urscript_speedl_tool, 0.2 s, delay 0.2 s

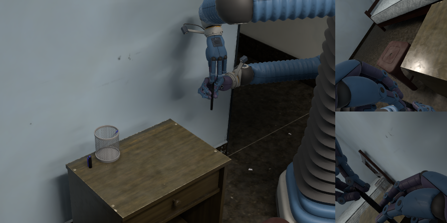R 187 977 1658, -17 -1 -98, -98 0 17, 6, tips 15 32 144, 25 53 142, 6 53 142, -10 36 58. L 181 909 1660, 3 100 -3, -23 4 97, 2, tips 16 -36 144, 23 -53 142, 6 -52 142, -8 -32 71. Camera 1560, 1 54 84, 100 -2 0

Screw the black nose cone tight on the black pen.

speedl(in_tool([0.000, 0.000, 0.001, 0.00, 0.00, 0.00]), a=5) # right
rq_move(255) # right
set_thumb([0.000, 0.000, 0.000]) # right
set_index([0.000, 0.000, 0.000]) # right
set_middle([0.000, 0.000, 0.000]) # right
set_ring([0.000, 0.000, 0.000]) # right
speedl(in_tool([0.000, -0.001, 0.000, 0.00, 0.00, 0.00]), a=5) # left
rq_move(239) # left
set_thumb([0.000, 0.000, 0.000]) # left
set_index([0.000, 0.000, 0.000]) # left
set_middle([0.000, 0.000, 0.000]) # left
set_ring([0.000, 0.000, 0.000]) # left
